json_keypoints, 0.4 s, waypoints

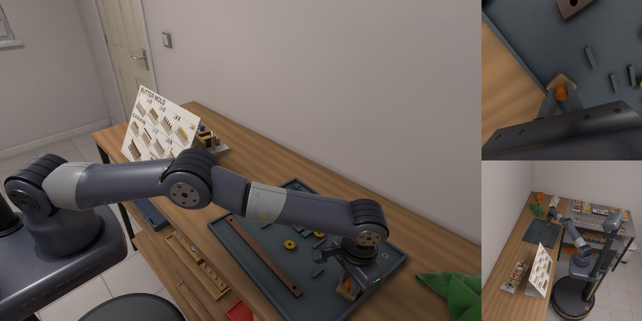R 508 -555 36, 10 -3 -99, 32 95 0, 24. Base. Camera 70 -660 649, 55 61 -57, 74 -67 0
{"arm": {"points": [495.5, -550.5, 155.3, 501.1, -575.3, 36.0, 515.0, -533.8, 36.1]}, "base": [0.0, 0.0, 0.000]}

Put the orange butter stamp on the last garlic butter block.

{"arm": {"points": [496.1, -551.4, 158.2, 502.8, -571.5, 38.9, 513.6, -538.9, 38.9]}}
